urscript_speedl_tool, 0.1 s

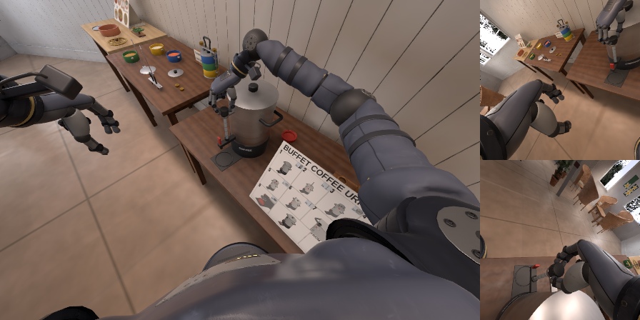R -58 385 489, 0 100 0, -99 0 -14, 26, tips 15 26 125, 24 67 126, 6 66 126, -10 40 66, -21 39 60. L -296 267 240, 0 100 0, 17 0 -99, 47, tips 15 -16 125, 24 -78 126, 6 -78 126, -10 -40 66, -21 -39 59. Base. Camera 1429, 0 83 56, 100 0 0

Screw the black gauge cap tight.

speedl(in_tool([0.004, 0.004, 0.005, -0.02, -0.01, 0.92]), a=5) # right
rq_move(229) # right
set_thumb([0.008, 0.078, -0.027]) # right
set_index([-0.013, -0.041, -0.012]) # right
set_middle([-0.005, -0.034, -0.010]) # right
set_ring([0.000, 0.000, -0.016]) # right
set_little([0.004, 0.000, -0.015]) # right
speedl(in_tool([0.000, 0.000, 0.000, 0.00, 0.00, 0.00]), a=5) # left
rq_move(131) # left
set_thumb([0.000, 0.000, 0.000]) # left
set_index([0.000, 0.000, 0.000]) # left
set_middle([0.000, 0.000, 0.000]) # left
set_ring([0.000, 0.000, 0.000]) # left
set_little([0.000, 0.000, 0.000]) # left
set_base([0.000, 0.000, 0.00])
